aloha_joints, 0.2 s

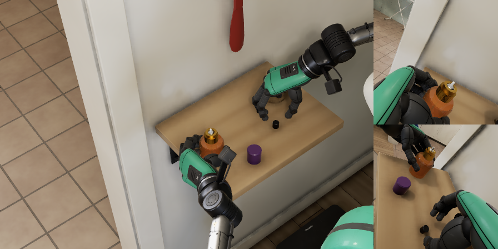R joints 88 78 -91 131 66 -46 25, 432 -195 42, 5 4 -100, 82 58 6, 37, tips 15 21 125, 24 73 125, 6 72 125, -10 40 66, -21 39 60. L joints 49 47 -70 115 -2 -28 135, 505 -38 39, 19 -89 -41, -98 -20 -3, 44, tips 16 -13 124, 21 -71 125, 4 -73 125, -12 -73 121, -27 -82 109. Torso joints 229. Camera -20 659 1083, 43 -51 -74, -80 -59 -6
[0.859, 0.823, -1.217, 2.006, -0.034, -0.484, 2.353, 0.46, 0.016, -0.013, 0.124, 0.021, -0.071, 0.125, 0.004, -0.073, 0.125, -0.012, -0.073, 0.121, -0.027, -0.082, 0.109, 1.540, 1.364, -1.580, 2.283, 1.153, -0.811, 0.435, 0.38, 0.015, 0.021, 0.125, 0.024, 0.073, 0.125, 0.006, 0.072, 0.125, -0.010, 0.040, 0.066, -0.021, 0.039, 0.060, 0.229]

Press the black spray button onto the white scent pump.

[0.857, 0.821, -1.217, 2.002, -0.032, -0.480, 2.356, 0.30, 0.017, -0.043, 0.118, 0.020, -0.055, 0.120, 0.005, -0.063, 0.123, -0.012, -0.068, 0.121, -0.030, -0.082, 0.110, 1.521, 1.358, -1.590, 2.280, 1.122, -0.795, 0.449, 0.27, 0.015, 0.027, 0.125, 0.024, 0.069, 0.125, 0.006, 0.067, 0.125, -0.010, 0.040, 0.066, -0.021, 0.039, 0.060, 0.229]
